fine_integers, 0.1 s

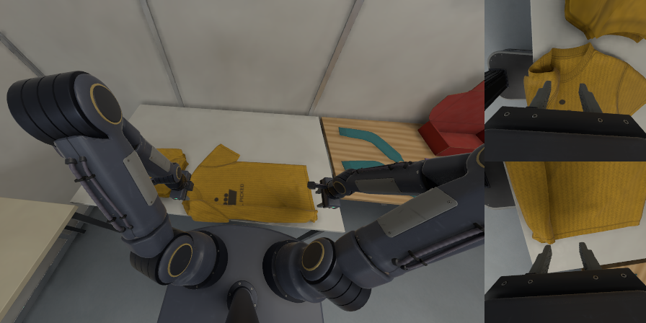R 334 -306 113, 13 0 -99, 99 0 13, 50. L 310 277 113, 13 1 -99, 99 1 13, 50. Base. Head 6 56. Camera 42 6 795, 55 6 -83, 10 -100 0
33391,-30587,11259,21494,21579,1351,4998,30985,27731,11270,21483,21612,1494,5039,0,0,0,990,9787

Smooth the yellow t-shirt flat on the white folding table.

37101,-30155,11594,21675,21754,1126,4999,34853,28691,11619,21656,21790,1081,5039,0,2,1,996,9788
